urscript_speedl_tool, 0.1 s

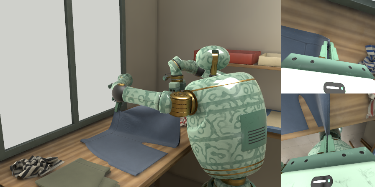R 202 454 1561, 7 100 -4, 56 0 83, 2. L -150 565 1796, -27 95 18, 56 0 83, 8. Base. Camera 685, 0 25 97, 100 1 0

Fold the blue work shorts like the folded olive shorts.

speedl(in_tool([-0.003, 0.067, 0.004, 0.01, 0.01, 0.05]), a=5) # right
rq_move(252) # right
speedl(in_tool([-0.005, 0.076, -0.001, -0.01, -0.01, 0.04]), a=5) # left
rq_move(246) # left
set_base([-0.016, 0.053, 0.03])
